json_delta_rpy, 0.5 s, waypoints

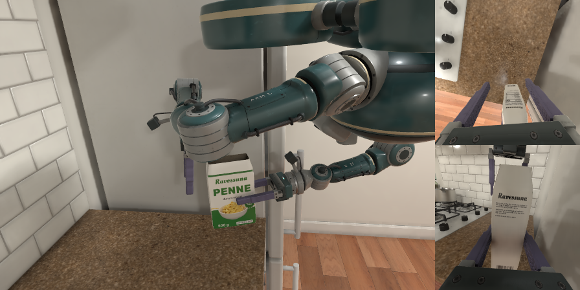R 249 243 138, 47 88 -10, 88 -47 0, 55. L 300 363 205, 4 9 -99, 90 -43 0, 80. Camera -292 653 555, 78 -51 -37, -57 -82 -7

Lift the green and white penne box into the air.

{"right": {"position": {"x": -10.0, "y": -8.7, "z": 39.0}, "rotation": {"roll": 0.7, "pitch": -0.8, "yaw": 2.2}, "grip": 0.64}, "left": {"position": {"x": 0.2, "y": 0.2, "z": 0.0}, "rotation": {"roll": 0.3, "pitch": -0.6, "yaw": 0.0}}}
